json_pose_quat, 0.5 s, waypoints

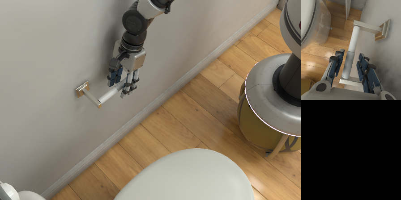R 533 -381 535, 31 0 -95, 1 -100 0, 48. Camera 903 101 1453, -37 -35 -86, -71 70 2
{"arm": {"position": [0.533, -0.381, 0.535], "rotation": [0.001, 0.988, 0.007, 0.156], "gripper": 0.048}}

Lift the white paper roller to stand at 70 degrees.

{"arm": {"position": [0.533, -0.375, 0.535], "rotation": [0.003, 0.988, -0.002, 0.156], "gripper": 0.017}}
